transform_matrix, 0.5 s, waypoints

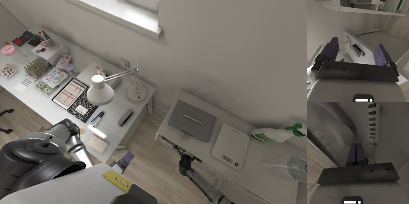R 330 -210 726, 79 -3 -61, 61 -7 79, 2. L 78 117 934, 80 -16 -57, -56 11 -82, 94. Base. Camera 209 27 1634, 32 17 -93, 48 -88 0
right matrix: 0.067 0.607 0.792 0.330 0.997 -0.073 -0.029 -0.210 0.040 0.791 -0.610 0.726; gripper: 0.002
left matrix: -0.192 -0.561 0.805 0.078 -0.981 0.112 -0.156 0.117 -0.002 -0.820 -0.572 0.934; gripper: 0.094
base: 0.000 0.000 0.000

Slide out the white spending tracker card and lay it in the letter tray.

right matrix: 0.041 0.754 0.655 0.327 0.999 -0.030 -0.028 -0.226 -0.001 0.656 -0.755 0.692; gripper: 0.000
left matrix: -0.192 -0.561 0.805 0.079 -0.981 0.112 -0.156 0.116 -0.002 -0.820 -0.572 0.934
